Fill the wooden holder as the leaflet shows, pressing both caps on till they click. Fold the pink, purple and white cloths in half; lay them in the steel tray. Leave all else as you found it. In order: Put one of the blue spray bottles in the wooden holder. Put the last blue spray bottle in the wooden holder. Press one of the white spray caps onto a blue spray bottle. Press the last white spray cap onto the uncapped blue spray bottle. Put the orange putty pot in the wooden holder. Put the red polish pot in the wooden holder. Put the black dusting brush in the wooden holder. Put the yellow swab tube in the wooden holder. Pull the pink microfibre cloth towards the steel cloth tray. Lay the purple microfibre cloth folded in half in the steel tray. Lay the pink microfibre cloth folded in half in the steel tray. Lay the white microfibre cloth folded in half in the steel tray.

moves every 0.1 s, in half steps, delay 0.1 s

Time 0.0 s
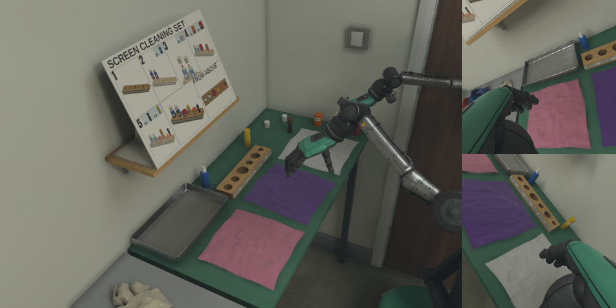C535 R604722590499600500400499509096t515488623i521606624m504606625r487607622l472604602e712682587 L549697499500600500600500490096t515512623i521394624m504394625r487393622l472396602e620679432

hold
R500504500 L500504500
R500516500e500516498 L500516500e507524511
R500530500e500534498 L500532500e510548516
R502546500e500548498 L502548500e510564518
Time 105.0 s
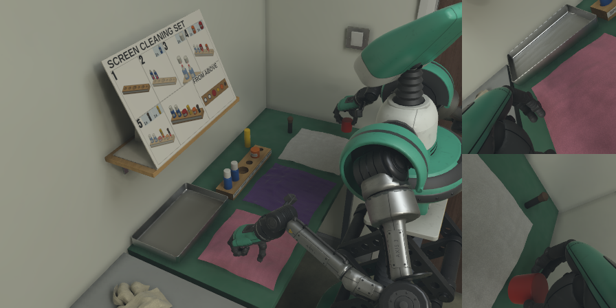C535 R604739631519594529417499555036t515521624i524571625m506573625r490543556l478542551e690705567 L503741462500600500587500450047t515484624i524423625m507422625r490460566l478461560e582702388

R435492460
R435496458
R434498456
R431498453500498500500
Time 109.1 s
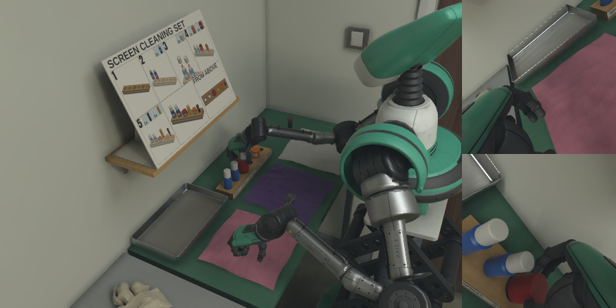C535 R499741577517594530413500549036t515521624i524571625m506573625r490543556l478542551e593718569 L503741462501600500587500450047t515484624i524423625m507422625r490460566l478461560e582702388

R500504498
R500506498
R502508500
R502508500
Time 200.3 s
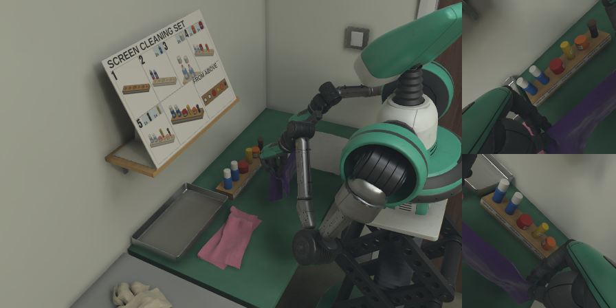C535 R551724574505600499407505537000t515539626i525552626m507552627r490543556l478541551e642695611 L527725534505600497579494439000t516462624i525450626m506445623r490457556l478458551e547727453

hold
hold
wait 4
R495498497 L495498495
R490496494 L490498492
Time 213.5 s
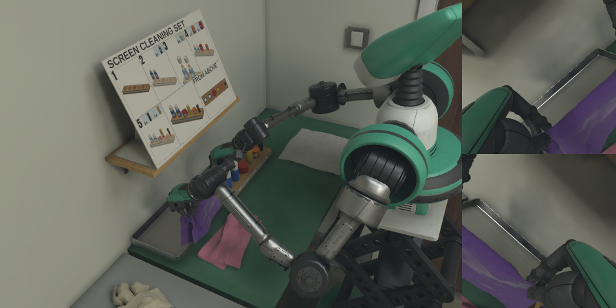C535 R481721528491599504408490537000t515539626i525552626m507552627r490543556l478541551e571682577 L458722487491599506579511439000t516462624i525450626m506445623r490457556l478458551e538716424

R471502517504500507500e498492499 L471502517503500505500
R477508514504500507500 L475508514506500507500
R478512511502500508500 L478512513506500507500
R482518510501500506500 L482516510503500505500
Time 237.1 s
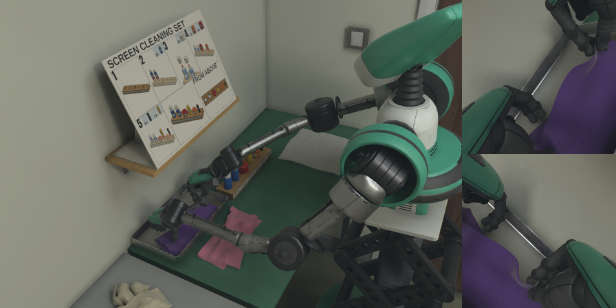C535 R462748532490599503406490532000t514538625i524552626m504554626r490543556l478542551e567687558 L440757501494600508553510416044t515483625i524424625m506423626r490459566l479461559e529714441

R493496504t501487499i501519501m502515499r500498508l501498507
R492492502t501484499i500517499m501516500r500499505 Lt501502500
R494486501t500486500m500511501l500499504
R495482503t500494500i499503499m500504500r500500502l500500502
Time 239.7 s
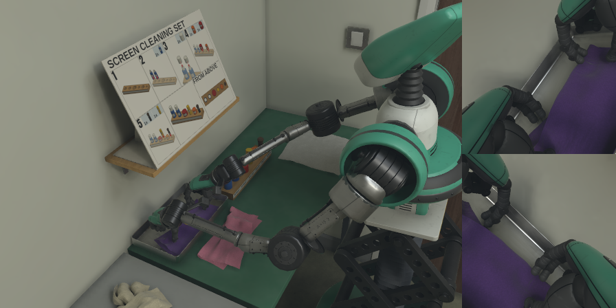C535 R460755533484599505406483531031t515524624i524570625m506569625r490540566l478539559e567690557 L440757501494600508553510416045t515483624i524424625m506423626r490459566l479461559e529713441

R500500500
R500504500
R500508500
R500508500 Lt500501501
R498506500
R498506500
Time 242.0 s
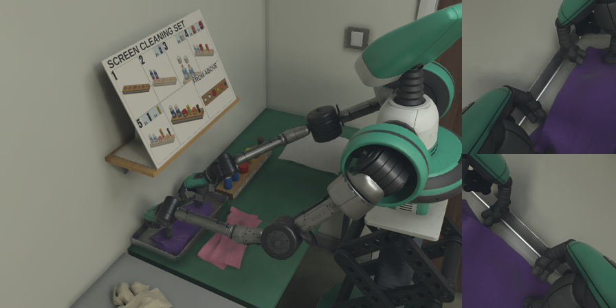C535 R455755537484599505406483530030t515524625i524570625m506569625r490540566l478539559e566687543 L435757505494600508553510416045t515484624i524424625m506423626r490459566l479461559e524709447

hold
Rt499499500
Rt499497500i500502500m500503500 L500508500t499502500i500497500m500497500
R499498502t499491500i500507500m500508500 L500500500502498500500
R499488502502500501500t499490500m500507500 L502488500504496499500t499503500
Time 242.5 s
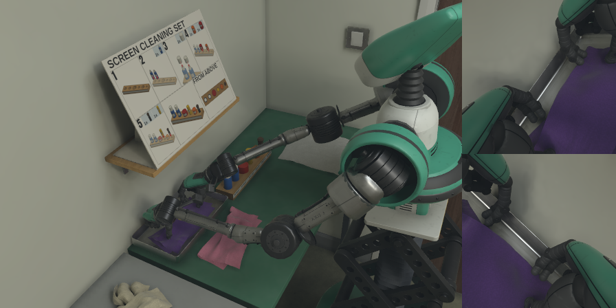C535 R455755537484599505406483531034t515523624i524572625m506572625r490540566l478539559e566687544 L435757505494600508554510416047t515483624i524421625m506421626r490459566l479461559e524710447

R500474502t500490499m500506500 L503472497504492501500t500503500
R506462499t501497500m500502500 L505460495504490501500
R514454499t501501500 L510454489502486501500
R520454497497502497500t501503500e501482557 L513452485500482500500
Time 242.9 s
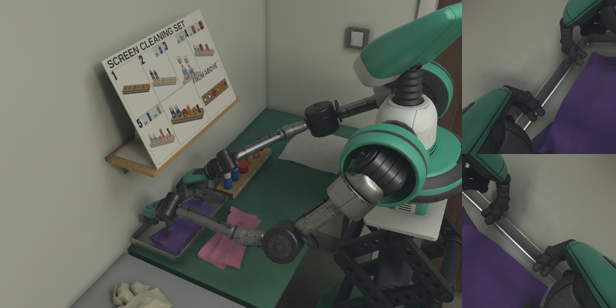C535 R456749537483598506406482530047t515515624i524576625m506577625r490540566l478539559e566687555 L435750504493599510559512420051t515486624i524421625m506420626r490459566l479461559e526711443

R522456497497504497500 L516454480500480500500
R526460496499504496500 L519458477500480500500
R526466496499502496500 L519468477500484500500
R522472497499502496500 L516474482500488500500
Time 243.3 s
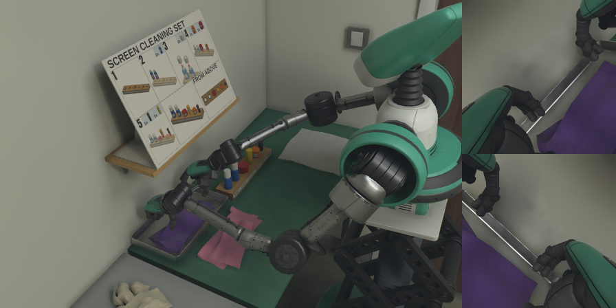C535 R461740536485599506407484533045t515517624i524577625m506577625r490540566l478539559e567684565 L439742500491599510569513429051t515486624i524421625m506420626r490459566l479461559e530714437

R512486499 L510486489
R504496499
hold
R500500500 L500502500
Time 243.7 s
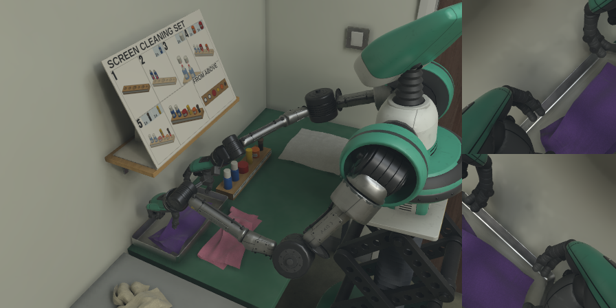C535 R463739536486599505407485534045t515517624i524577625m506577625r490540566l478539559e567683566 L440740498491599509571513431051t515486624i524421625m506420626r490459566l479461559e531714435

R500500500t500502500i500497500m500497500 L501502498
R499508496500498498500t500508500i500492500m500492500 L502506491502500501500
R496516491500496498500t500501500i500499500m500499500 L503514485503498503500
R492526485497494497500t500508499i500496499m500497499r500500499l501500499 L505524478503496505500
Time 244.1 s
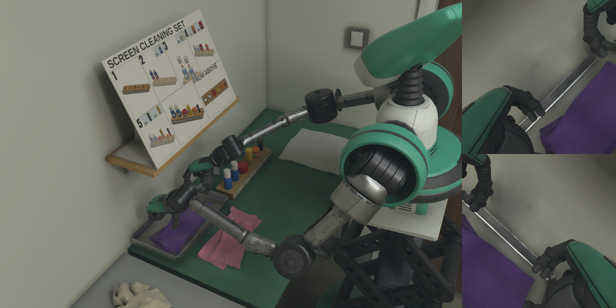C535 R462740535487599505406486532035t515521624i524571625m506572625r490540566l478539559e567684565 L440741497490599510571514431051t515486624i524421625m506420626r490459566l479461559e532715434

R490532484497492497500t500502500i500496500m500496500r500500501l501500500 L505530476506496507500
R490538486497494497500t500503500m500495500r500500501 L505536476506496507500
R493540489499494496500t500502501m500496501r500500501l500500501 L506538480505496505500
R496540493500496498500i500498500m500497500 L505540488503498503500
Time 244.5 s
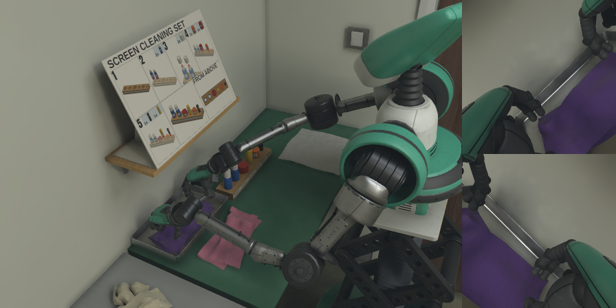C535 R460748532490599503405490528029t515524624i524568625m506568625r490540566l479539559e566686558 L441748492486598513573519434051t515486624i524421625m506420626r490459566l479461559e538719430

R499536496t500501500i500499500m500499500 L504538493
R500532498t500508498i499495499m500495498r500500498l500500499 L503532497
R500522498t500502500i500499500m500499500r500500499l500500499 L501524498
R500512500t500507499i500497499m500497499
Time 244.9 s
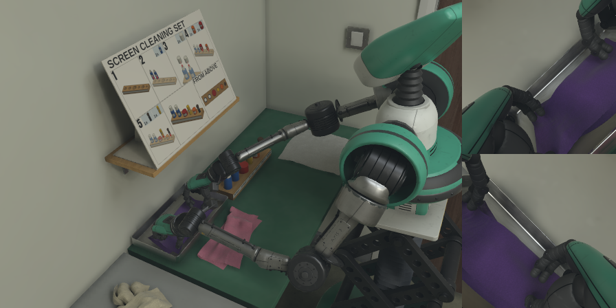C535 R460754532490599503404490527021t515529624i523565625m506565624r490540566l479539559e566688554 L442755491485598514573520434051t515486624i524421625m506420626r490459566l479461559e540720430

Rt500498501i500502500m500502501r500500501l500500501 L500504500
hold
Ri500502501
hold
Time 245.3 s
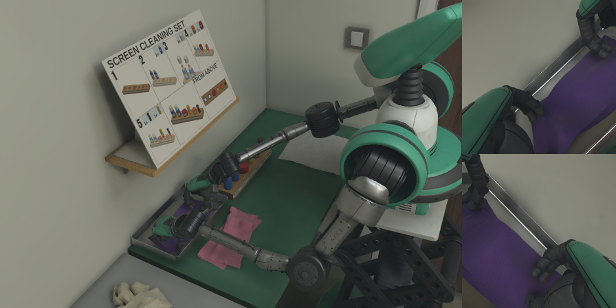C535 R460755532490599503404490527023t515528624i523566625m506566625r490540566l479539560e566689553 L442756491485598514573520434051t515486624i524421625m506420626r490459566l479461559e540720430

R500502500 L500502500
R500506500 L500506500
R502508500 L500508500
R500508500 L500508500
hold
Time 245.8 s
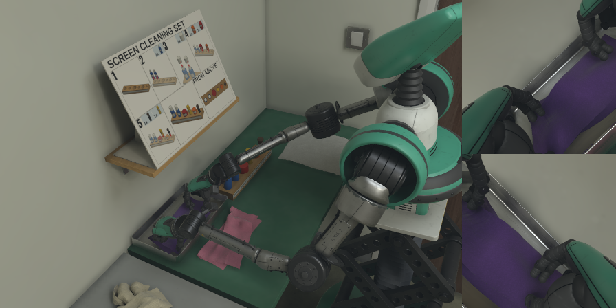C535 R460756532490599503404490527023t515528624i523566626m506566625r490540566l479539560e566689552 L442756491485598514573520435051t515486624i524421625m506420626r490459566l479461559e540720430

R498506500 L500506502
Rt499499500 Lt501500500
hold
L500504500
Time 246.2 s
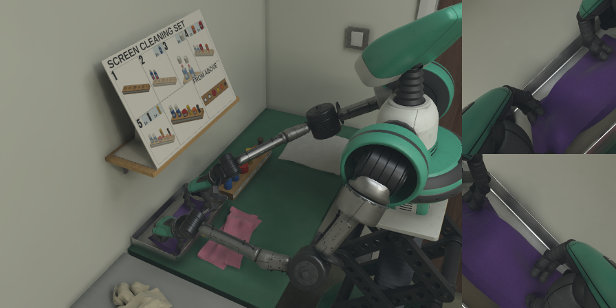C535 R460756531490599503404490527023t515528624i523566626m506566625r490540566l479539560e566689551 L442756491485598514573520434050t514486624i524421625m506420626r490459566l479461559e540720431

hold
Rt500498501
hold
Lt502500501
R500506502 L496504501
L492506500
Rt501498500 L488506501
L486508501
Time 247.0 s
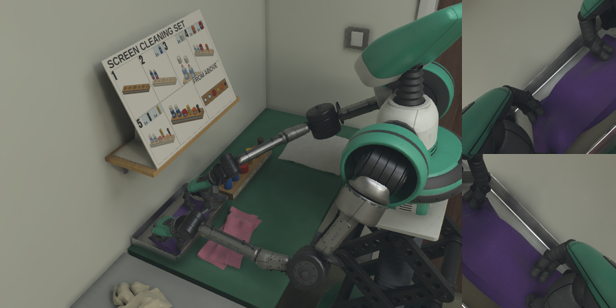C535 R460756531490599503404490527023t515528624i523566626m506566625r490540566l479539560e566689551 L441756491485598514573520434051t516487625i524421625m506420626r490459566l479461559e539720431

Rt500497500 L484508502
L486508501t499500500
L487508499
Rt500497501 L489506498t498500499
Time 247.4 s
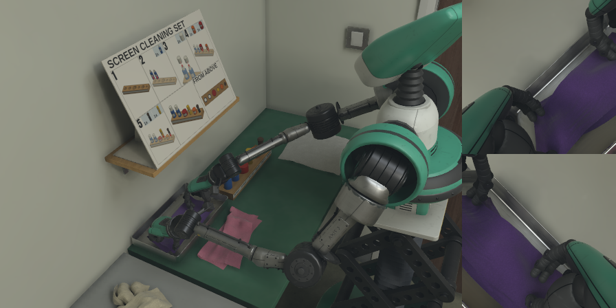C535 R460756531490599503404490527023t515528624i523566626m506566625r490540566l479539560e566689551 L438756492485598514573520435051t517486625i524421625m506420626r490459566l479461559e537719433

L494500499t497500499
L496492501
Rt500496501 L498478500t497501500
L498464499t500501500
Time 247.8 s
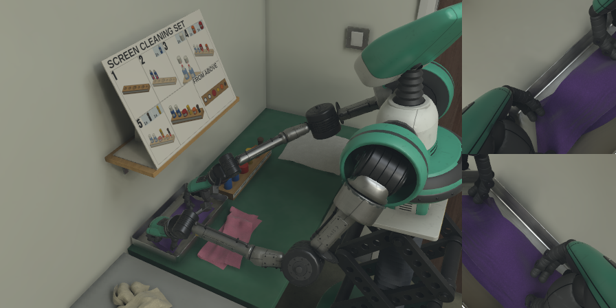C535 R460756531490599503404490527024t515528624i523566626m506566625r490540566l479539560e566689551 L437755491485598514573520434050t515486624i524421625m506420626r490459566l479461559e536718433

L500458498
L500460500t501500500
L500474500
hold
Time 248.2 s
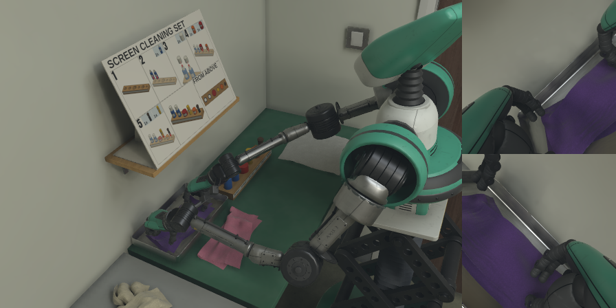C535 R460756531490599503404490527024t515527624i523566626m506566625r490540566l479539560e566689551 L437747491485598514573521434051t515486624i524421625m506420626r490459566l479461559e535717431

hold
hold
R502496501t500491501i500506500m500505500 L502494501t500505500i500495500m500495499
R502486501t500483500i500511500m500511500 L506488501498498499500
R500474502500502500500t500477499i500516500m500516500 L512482497497496497500m500496500
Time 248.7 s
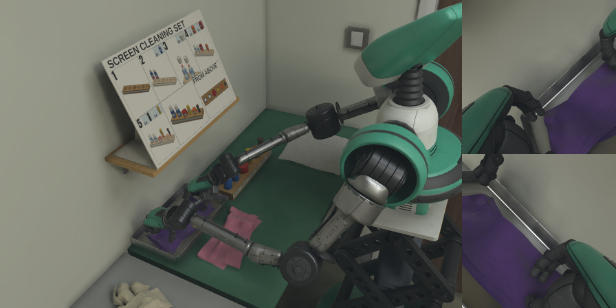C535 R460755531490600503404490527031t515523625i524569626m506569625r490540566l479539560e566689553 L437746491485598514573520435055t515488624i524418625m506418625r490459566l479461559e535717431

R502466500t500486499i500513500m500514500 L516480496495496495500
R504462501500502500500t500496500 L521480495497498495500
R507464503t500502500 L525484494497498495500
R510466500500502500500 L534488488495496495500
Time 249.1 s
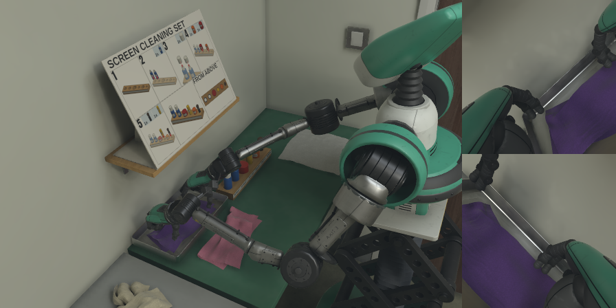C535 R461749532490599503405490528062t515507624i524584626m506584625r490540566l479539560e566687558 L441742490488599511575516436061t515491624i524416625m506415625r490459566l479461559e536717429

R518470496500504500500 L541490484495496495500
R535470490500504498500 L551490480497496495500
R548472487499504496500 L557492478496496493500
R560476484499504496500e514496550 L560494476494496493500
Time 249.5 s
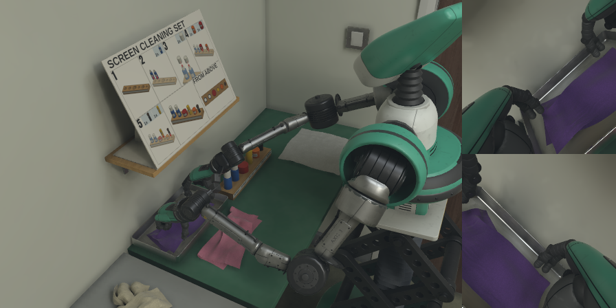C535 R466743530491600503405490531061t515509624i524584626m506585625r490540566l479539560e568686566 L450740487491599508577512438061t515491624i524416625m506415625r490459566l479461559e541718423

R567480478499504496500 L560496477494496493500
R567488478499504494500 L560500477497496495500
R563494479499504494500 L557502478497496495500
R557498482499504494500 L552504477497498495500
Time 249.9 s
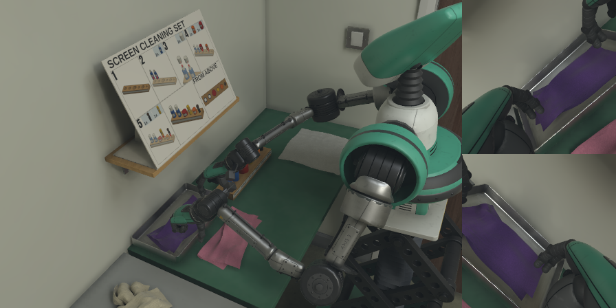C535 R477739527493600503406492533061t515509624i524584626m506585625r490540566l479539560e571686573 L461740483494600505579507439061t515491624i524416625m506415625r490459566l479461559e547719418

R552500484499504494500 L550504478497498495500
R548504485496502493500e508502515 L549506480497498495500
R546506485496502493500 L543506482497498495500
R540504488499502494500 L538508485497498497500
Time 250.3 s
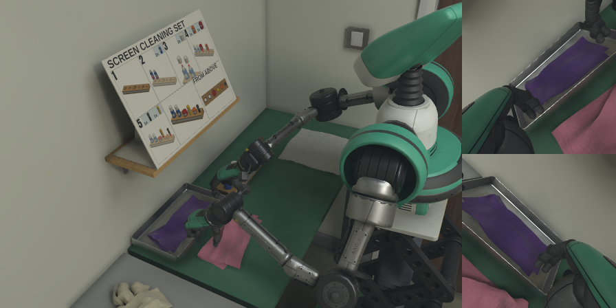C535 R490740523497600501407497536061t515509624i524584626m506585625r490540566l479539560e574688578 L473741478498600502580503441061t515491624i524416625m506415625r490459566l479461559e556719411

R534506488499502496500 L534508486497498497500
R528506489499502496500 L528508489
R523506493 L522506491
R514502497 L513504495500500498500
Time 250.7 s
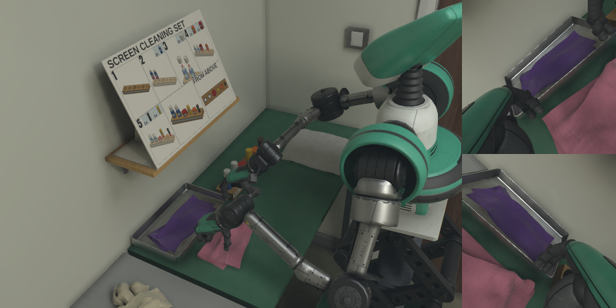C535 R497741521499600500407499537061t515509624i524584626m506585625r490540566l479539560e575690579 L480743475499600501581501442061t515491624i524416625m506415625r490459566l479461559e561720408

hold
hold
hold
L506506501501500504500
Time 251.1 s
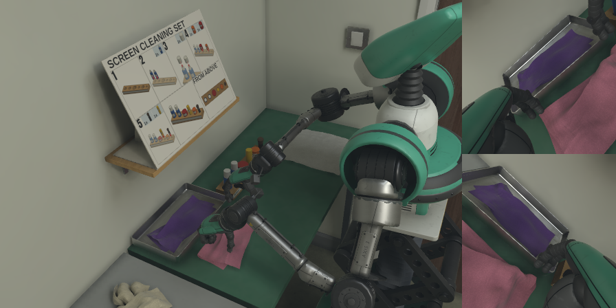C535 R498741521500600500407500538061t515509624i524584626m506585625r490540566l479539560e575690579 L481743475500600500581500442061t515491624i524416625m506415625r490459566l479461559e561719408

L513512503504500507500
L517520504507500511500e548514501
L519524504509500512500
L521532501510500514500
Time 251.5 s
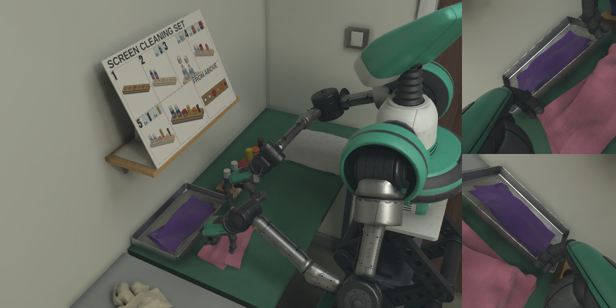C535 R498741521500600500407500537061t515509624i524584626m506585625r490540566l479539560e575690579 L483746476494600504581507442061t515491624i524416625m506415625r490459566l479461559e570722408

L516534500509500512500
L513534501506500509500
L509532502
L507528503
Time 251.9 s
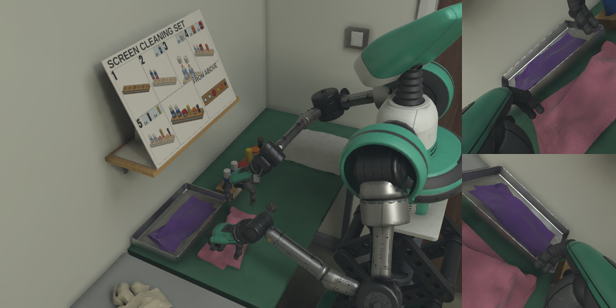C535 R498741521500600500407500537061t515509624i524584626m506585625r490540566l479539560e575690579 L486753476487599509580516442061t515491624i524416625m506415625r490459566l479461559e579722408

L504522501
L502514500
hold
hold
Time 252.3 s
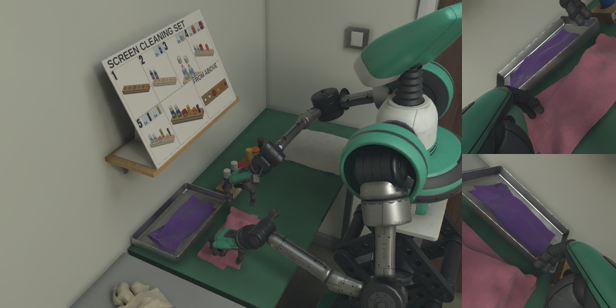C535 R498741521500600500407500537061t515509624i524584626m506585625r490540566l479539560e575690579 L487757476487599509580516442061t515491624i524416625m506415625r490459566l479461559e580723408

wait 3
L500504500
L500508500
L500510502
L500510500
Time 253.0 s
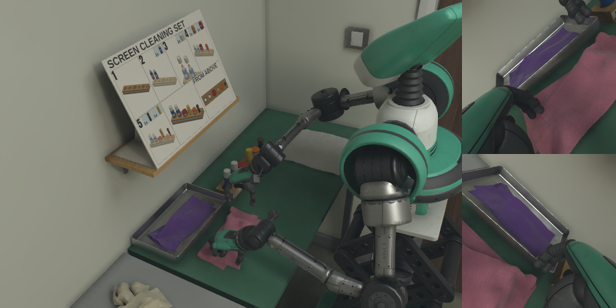C535 R498741521500600500407500537061t515509624i524584626m506585625r490540566l479539560e575690579 L486757476487599509580516442061t515491624i524416625m506415625r490459566l479461559e580723409

hold
L500508500
L500506500
Lt501499501
